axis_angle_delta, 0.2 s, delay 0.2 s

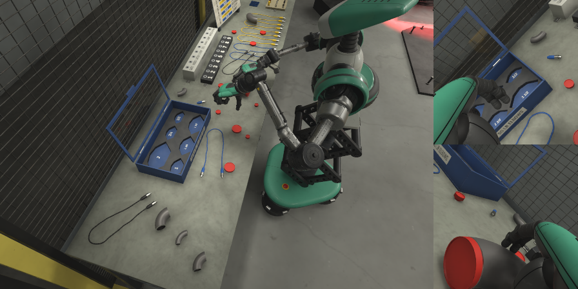R 479 -61 38, 35 25 -90, 74 52 43, 72, tips 15 3 124, 24 90 126, 6 90 125, -10 40 66, -22 39 59. L 469 294 226, 0 0 -100, -98 22 0, 70, tips 15 -4 124, 24 -89 125, 6 -90 125, -10 -40 66, -21 -39 60. Base. Camera 299 1079 1020, 16 -58 -80, -96 -27 0

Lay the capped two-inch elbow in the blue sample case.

right position: 0.1 0.0 -0.3; gripper: 6.3; thumb: 0.0 0.6 0.0; index: 0.0 -0.4 0.0; middle: 0.0 -0.5 0.0; ring: 0.0 0.0 -0.1; little: 0.0 0.0 0.0
left gripper: 7.1; thumb: 0.0 0.0 0.0; index: 0.0 -0.1 0.0; middle: 0.0 0.0 0.0; ring: 0.0 0.0 0.0; little: -0.1 0.0 -0.1
base: 0.0 0.0 0.0
